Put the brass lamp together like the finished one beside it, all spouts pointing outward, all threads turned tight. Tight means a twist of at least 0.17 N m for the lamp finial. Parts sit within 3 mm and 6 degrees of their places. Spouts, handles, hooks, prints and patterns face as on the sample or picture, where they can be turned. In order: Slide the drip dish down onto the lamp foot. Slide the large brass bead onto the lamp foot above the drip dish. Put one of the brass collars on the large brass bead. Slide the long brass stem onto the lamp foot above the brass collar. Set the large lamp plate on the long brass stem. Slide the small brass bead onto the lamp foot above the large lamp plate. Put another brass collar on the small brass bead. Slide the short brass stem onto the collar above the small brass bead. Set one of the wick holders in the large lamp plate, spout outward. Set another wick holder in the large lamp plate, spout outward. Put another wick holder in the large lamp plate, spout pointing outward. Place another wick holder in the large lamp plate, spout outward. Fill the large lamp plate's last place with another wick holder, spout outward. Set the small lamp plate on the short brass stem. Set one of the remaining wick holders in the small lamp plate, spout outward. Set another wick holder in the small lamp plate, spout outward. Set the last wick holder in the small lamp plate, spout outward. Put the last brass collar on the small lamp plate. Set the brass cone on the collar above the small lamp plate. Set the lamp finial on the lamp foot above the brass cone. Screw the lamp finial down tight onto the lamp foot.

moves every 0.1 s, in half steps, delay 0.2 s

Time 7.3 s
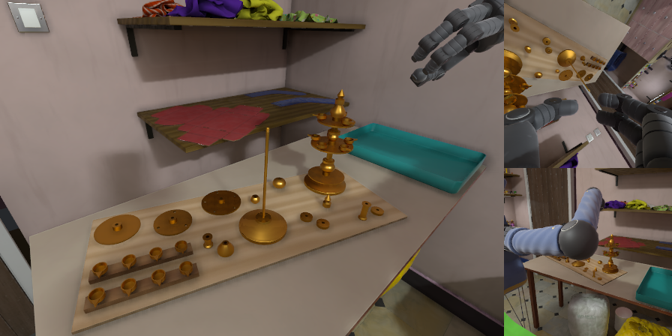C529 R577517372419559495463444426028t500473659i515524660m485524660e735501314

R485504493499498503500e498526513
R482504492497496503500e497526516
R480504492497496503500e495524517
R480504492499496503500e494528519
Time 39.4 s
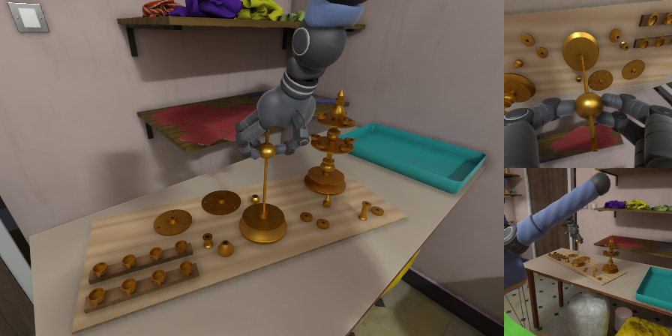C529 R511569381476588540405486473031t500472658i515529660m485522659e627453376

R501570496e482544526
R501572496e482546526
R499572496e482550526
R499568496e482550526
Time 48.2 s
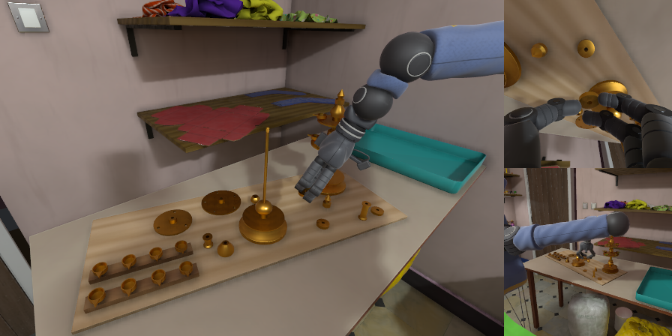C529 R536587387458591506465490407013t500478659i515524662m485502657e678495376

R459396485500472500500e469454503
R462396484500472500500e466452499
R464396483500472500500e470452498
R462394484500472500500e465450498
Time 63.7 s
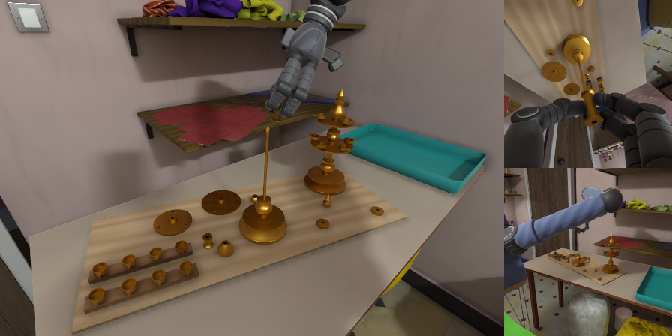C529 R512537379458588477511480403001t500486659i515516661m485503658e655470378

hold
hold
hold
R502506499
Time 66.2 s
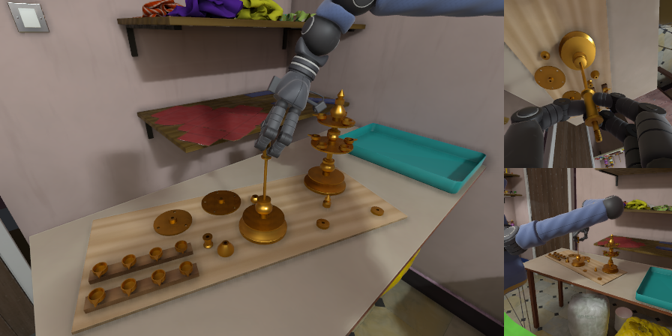C529 R509566379458588477511480403001t500486659i515516661m485503658e654483383

R501576497t500508495m500498498e500540513
R499568496501500502500t500509495i500485492m500497498e497532510
R499552498t500510494i500485491m500497497e498526507
R501532497m500498498
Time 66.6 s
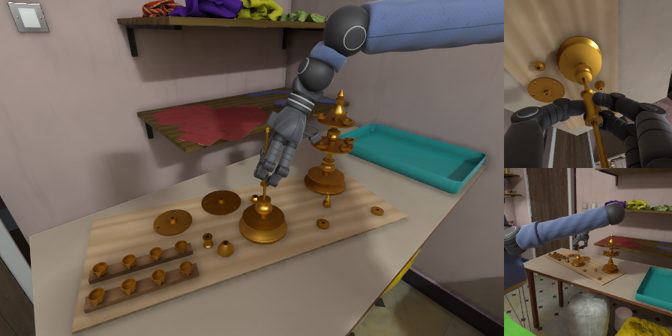C529 R509584379458588477511479403001t500486659i515515661m485504658e653491386

R501514497i500484491m500498499
Rt500507496i500487493m500501501
Ri500486493
Ri500487493
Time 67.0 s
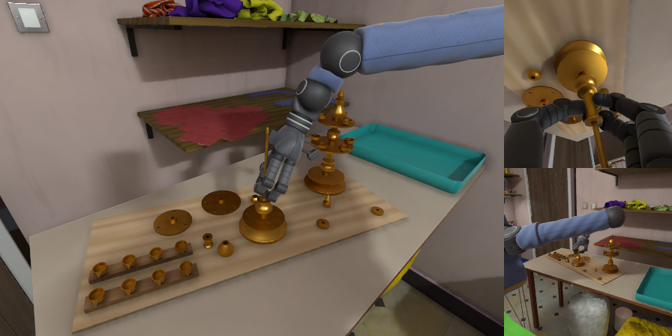C529 R509590379457587477511480403001t500486659i515515661m485503657e653493387

Rt500505497i500490495
Rt500502499i500496498
Rt500499500i500501500
Rt500498500i500502500m500502500
R499498496t500496500i500503500m500504500
Rt500495500i500504500m500505500
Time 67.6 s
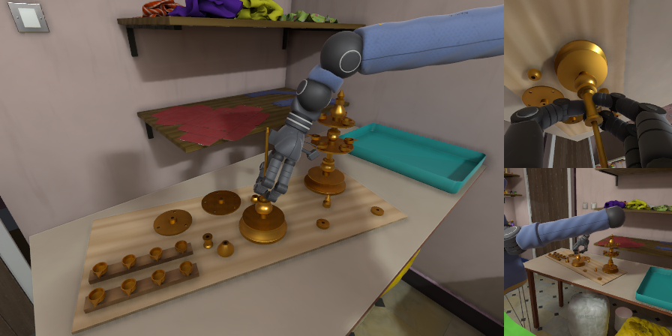C529 R510590379457587477511480403003t500485659i515516661m485503658e653493387

Rt500489500i500512499m500517501
Rt500489500i500513499m500524501
Ri500507499m500518502
Ri500501500m500509502
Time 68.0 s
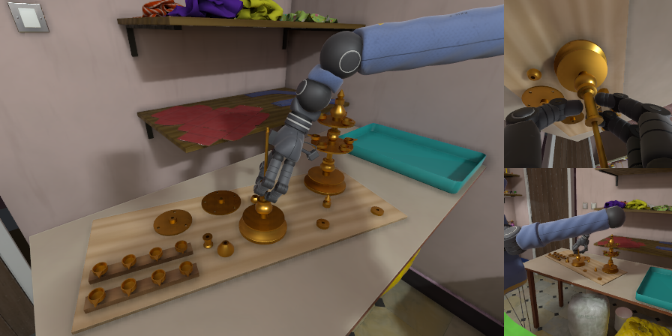C529 R509590379457587477511480403020t500477659i515524660m485514658e653493387

Rt500499499i500498500
hold
hold
hold
R506484498t500503500i500497500m500498500
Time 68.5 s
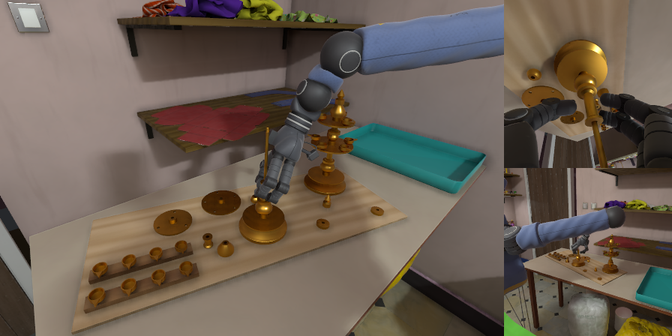C529 R509590379457587477511480403034t500471658i515527660m485527660e653493387

R516472498t500504499i500497499m500497499
R531460497t500502500i500498500m500498500
R541458502500502500500t500504499i500497499m500496499
R550468521501508497500t500500501i500500501m500500501
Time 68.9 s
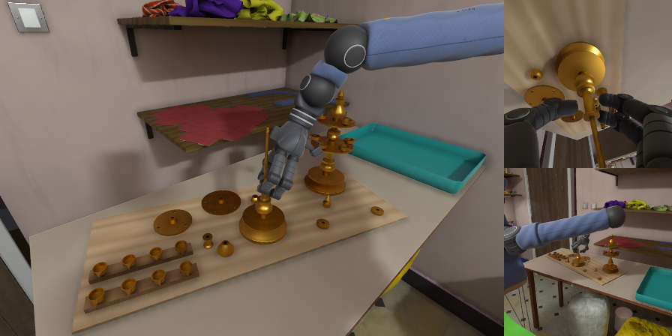C529 R513585379457587477511480403029t500474658i515525660m485525660e657492385

R547484543501510497500t500502499i500497499m500497499e545502482
R508500565501512497500t500498501i500501501m500501501e506498498
R464512579503516497500m500501500e459498517
R430516578503516497500e429496527
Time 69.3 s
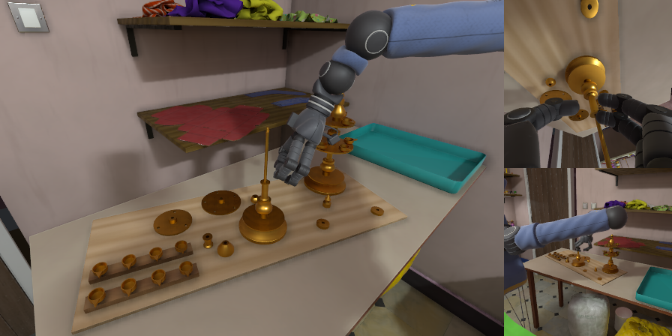C529 R521582388456588481504480402025t500475658i515523659m485523660e664492382

R417518564504516499500e416496528
R407518544506518498500
R401520527506518498500
R396524512504518499500
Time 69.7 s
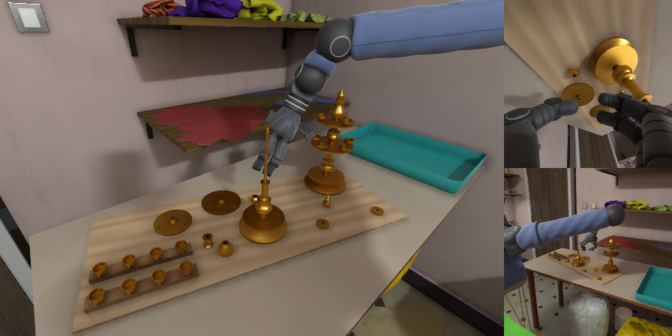C529 R504586403456589487491482402028t500474659i515525660m485525660e647490388

R396534499504516499500e404512522
R413550493504514501500e415520518
R436564493504510501500e433532515
R464566494503506501500e460538512
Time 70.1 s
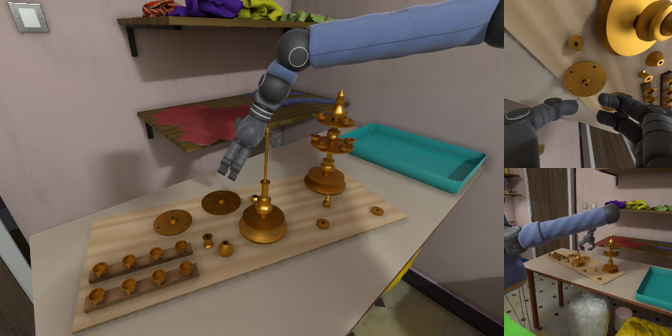C529 R484594405457590494480484403029t500474659i515525660m485525660e626492393

R485558495
R496532495
hold
R499498496
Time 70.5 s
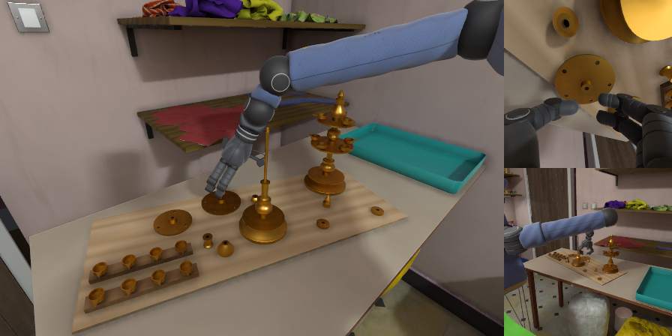C529 R479606405457590496477484404029t500474659i515525660m485525660e620498395

hold
R499502496
R499518498
R499534498
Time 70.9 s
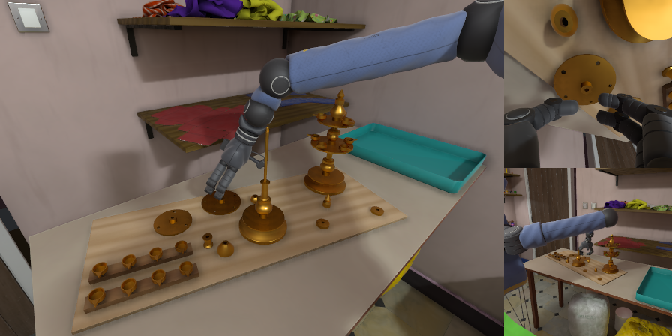C529 R479607405456590496477485404029t500474659i515525660m485525660e620498395

R499534498
R499524496
R501512496
hold
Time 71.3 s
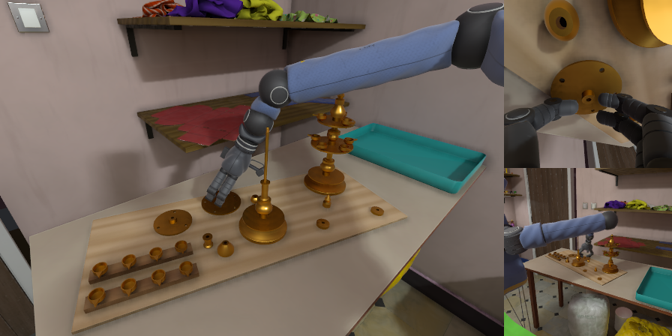C529 R479614405457590496477485404028t500474658i515525660m485525660e619503396

hold
hold
Rt500505500i500495500m500495500
hold
Rt500505500i500495500m500495500
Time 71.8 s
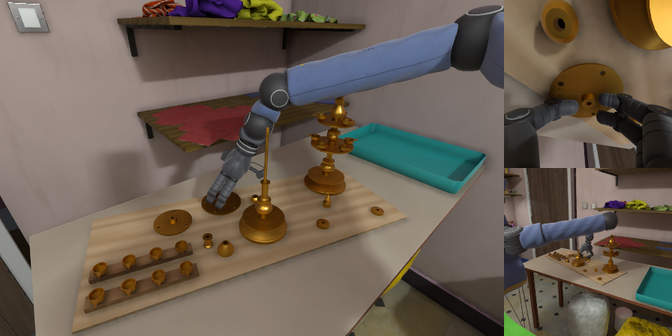C529 R479614405457590496477485404024t500476659i515523660m485523660e619503396

Rt500503500i500495500m500495500
Rt500502500i500495500m500495500
Rt500503500i500495500m500495500
Rt500503500i500500501m500495500
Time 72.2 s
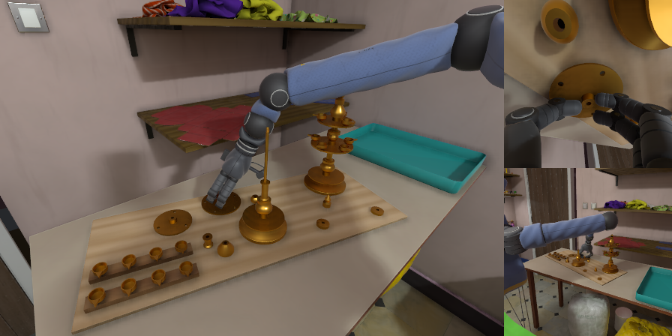C529 R479614405457590496477485404016t500480659i515519660m485517660e619503396

Rt500499500i500501500m500495500
Rm500495500
Rm500495500
Rm500495500
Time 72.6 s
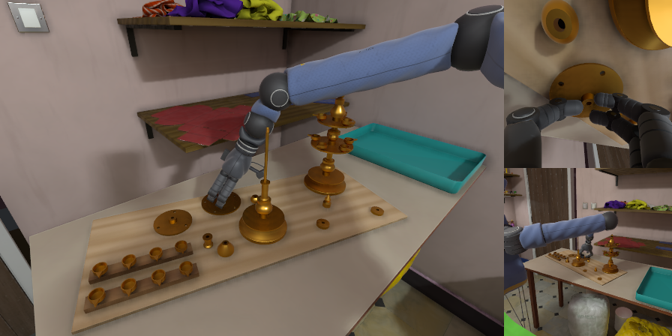C529 R479614405457590496477485404013t500480659i515519660m485512660e619503396

Rt500508496i500495498m500496497
Rt500515492i500489495m500492494
Rt500519488i500485492m500489491
R499492498t500517489i500484492m500491494
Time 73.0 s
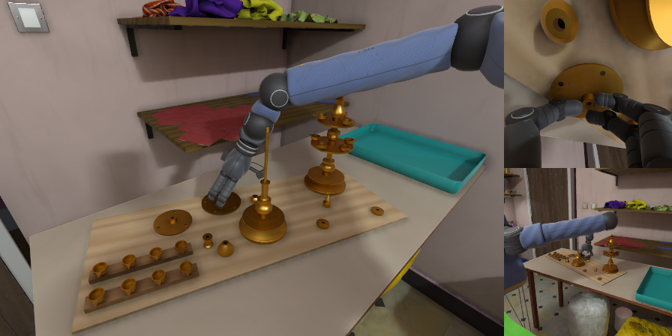C529 R479615405457590496477485404008t500482658i515519659m485506657e619503396

R499480496t500518489i500481491m500493497
R499470496t500518489i500479490e501484497
R499464496m500496499
R499470498t500518489i500477489m500495499
